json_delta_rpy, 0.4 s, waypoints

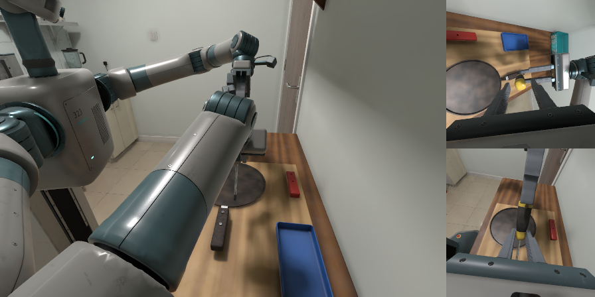R 545 -149 206, 18 68 -71, 97 -26 0, 26. L 561 -87 273, -17 -64 -75, -20 -72 67, 58. Base. Camera 455 -623 505, 9 87 -49, 99 -12 -2

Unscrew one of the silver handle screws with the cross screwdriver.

{"right": {"position": {"x": 0.2, "y": -0.4, "z": 0.1}, "grip": 0.00}, "left": {"position": {"x": -9.2, "y": -35.1, "z": -40.2}, "rotation": {"roll": -0.1, "pitch": 0.0, "yaw": 0.1}}, "base": {"forward": -0.1, "left": -0.1, "turn_left": 0.0}}
